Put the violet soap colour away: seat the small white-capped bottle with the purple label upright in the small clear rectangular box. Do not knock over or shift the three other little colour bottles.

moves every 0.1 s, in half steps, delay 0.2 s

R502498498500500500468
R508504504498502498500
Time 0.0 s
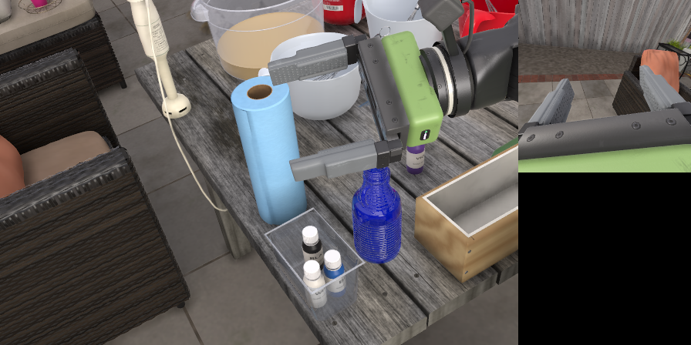C542 R495569348401507490488461591094e599532382

R514512516494504492500
R523524533488506486500
R535538547484510480500
R541546557481514476500
R543548559479516474500
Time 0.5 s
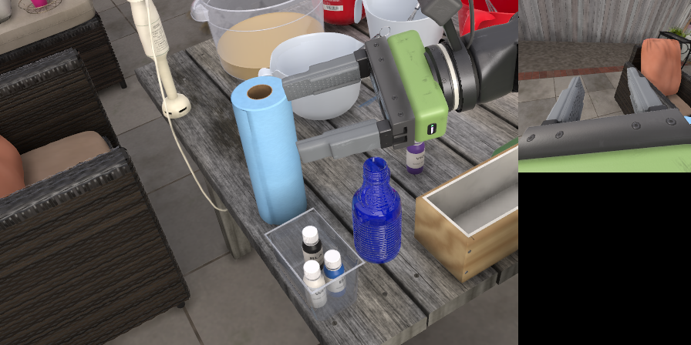C542 R500576356402519495490471595062e604528378

R543550561481518474500
R543548561481518476500
R543548561481520476500
R543546561481520476500
R543544563482522478500
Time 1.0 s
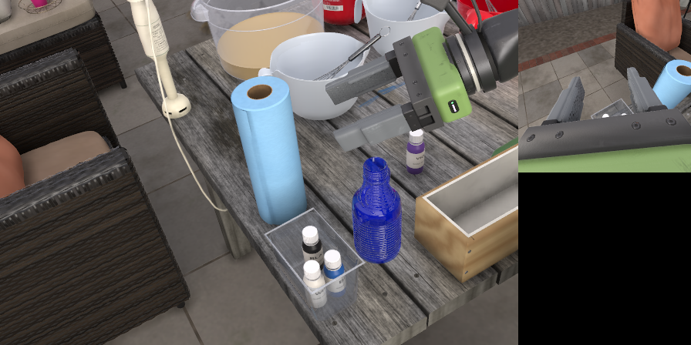C542 R510588371408539504500489599062e609520372

R545544563482522478500
R545544563484522478500
R543542563484524478500
R543542563484526478500
R543540565484526478500e494502504
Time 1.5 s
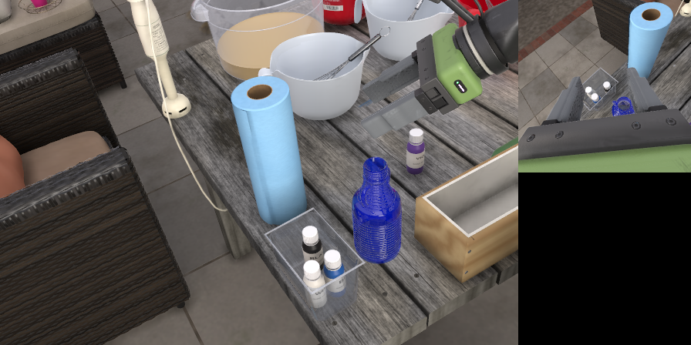C542 R523602391422561515523505597062e608517369

R545538565486526480500
R545538565488528480500
R543540565488530480500
R541542563488530482500
R541546561490530482500
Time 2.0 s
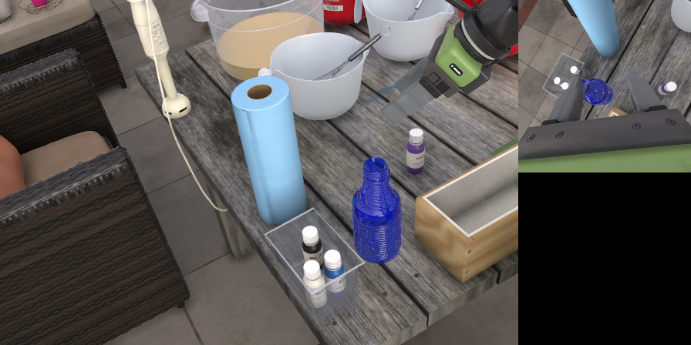C542 R533613407438575524546510588062e605519371

R541548561490530480500
R537550559492530482500
R537554555494530482500
R535558551494532482500
R531560549496532482500
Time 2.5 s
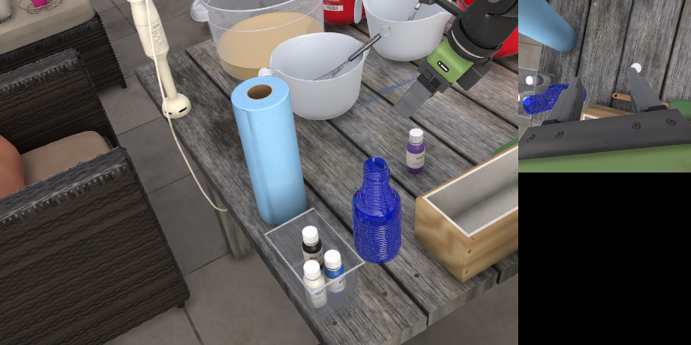C542 R543627424460586531570507571062e599526378

R523552539498526486500
R517538526498520490500
R512520514500512494500
R506506504
hold
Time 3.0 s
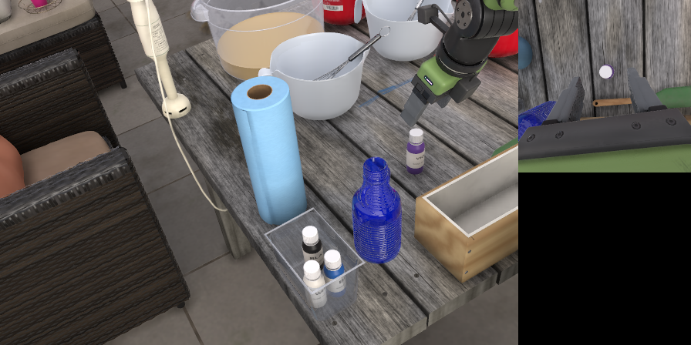C542 R549639433477591535584500554062e591536383

R500498498500500500500
R500498498
hold
hold
R502496498
R502494498
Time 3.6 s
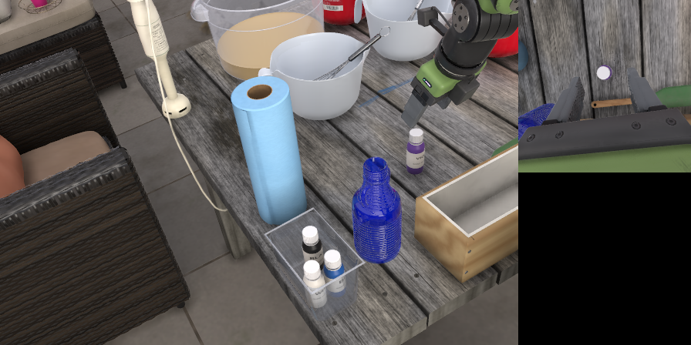C542 R549639433478591535584500554062e591536383

R502494498
hold
hold
R500516496500500500482
R496536496
R490556504
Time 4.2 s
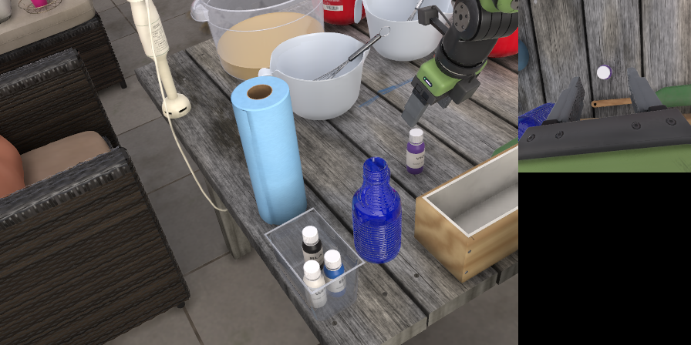C542 R549640433478591535584500554062e591537383

R488566514
R490554516
R494532512
R498512504
hold
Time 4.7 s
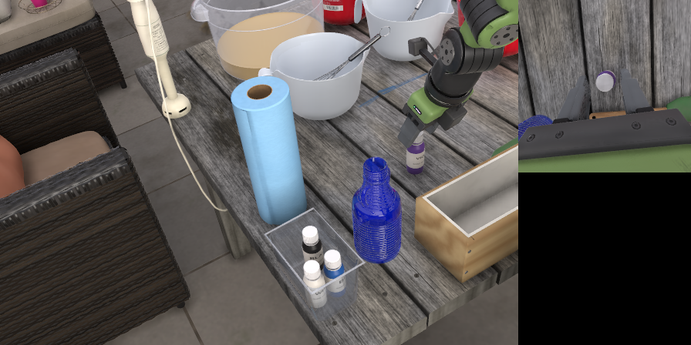C542 R546654436478591535584500554044e587549388

hold
R500498498500500500476
hold
hold
R502496500
hold
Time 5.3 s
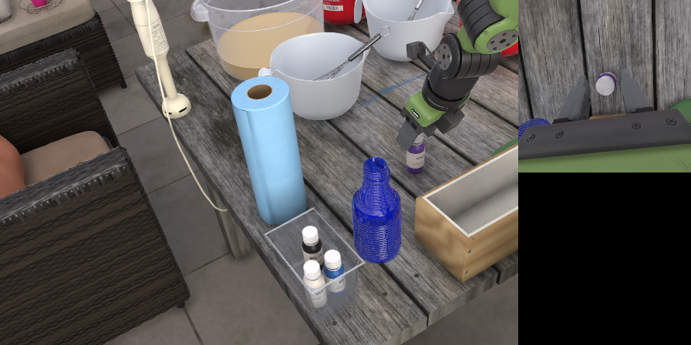C542 R545655436478591535584500554044e587550389

hold
hold
hold
R502494498500500502496
R498476500500498502500
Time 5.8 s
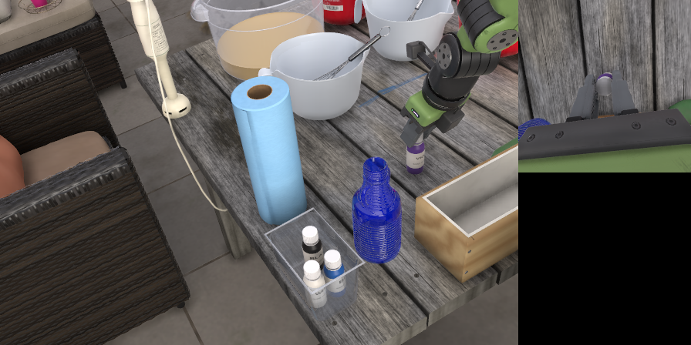C542 R545655436478591535584500554023e587550389

R492454504500494500500
R484430502500484500500
R476412499500472500500
R472412495500464500500
R468420491500462500500
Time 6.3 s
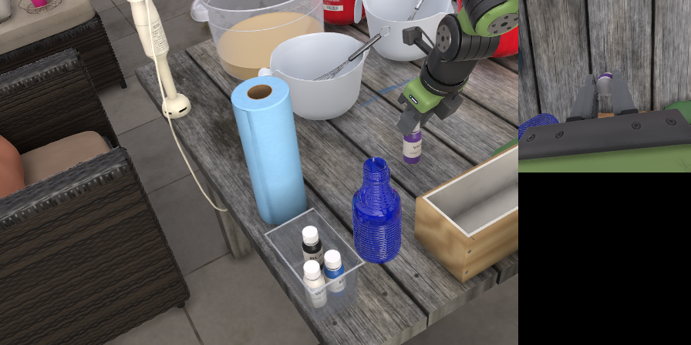C542 R542642437473591532577500564023e588541385

R464428485500462500500
R458432477500462500500
R455438469500462500500
R453446463500462500500
R449456455500460502500
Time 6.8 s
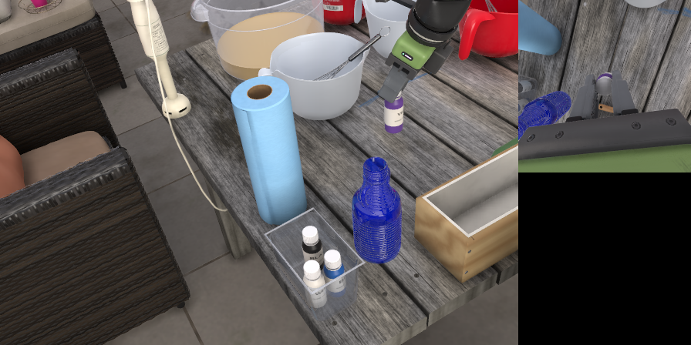C542 R531623432464591521550500587023e587531380

R447464451500462502500
R445472445500462500500
R445482441498462500500
R447488437498462500500
R449492437500462500500
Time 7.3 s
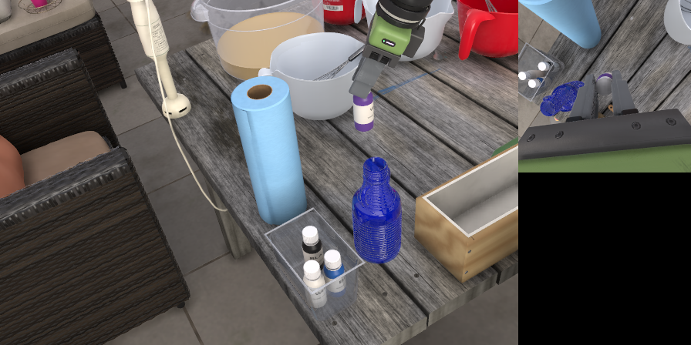C542 R518615420459591508519500598023e582528376

R453494433500460500500
R458496431500462502500
R462500427500462502500
R470504425500462500500
R482510422500462500500
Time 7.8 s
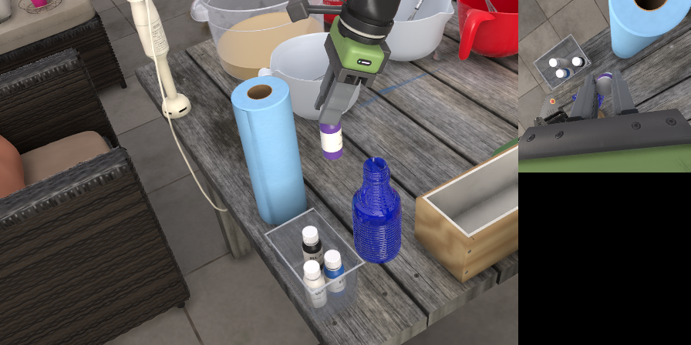C542 R504614402459591493483500599023e574528373

R494516424500462500500
R505516442498470500500
R511512460498480500500
R510506480500490500500
hold
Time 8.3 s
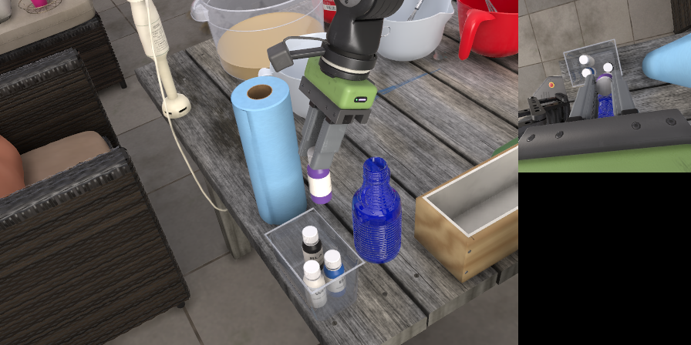C542 R501618384463591480453501588023e571527371

hold
hold
R488498492
R472502483
R457510473
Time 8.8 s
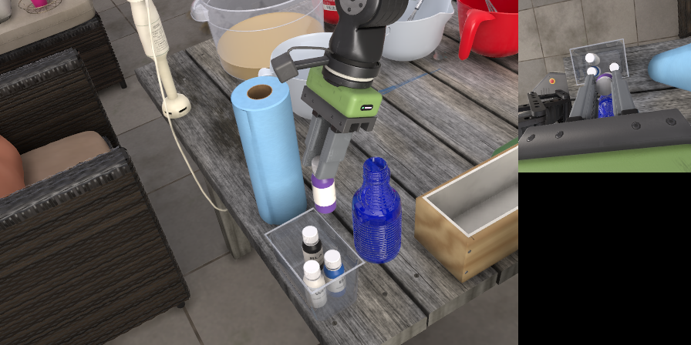C542 R501619382464591479451501587023e570527371

R451518469500498500500
R461536475
R476554483
R488566492502500502500
R498572498
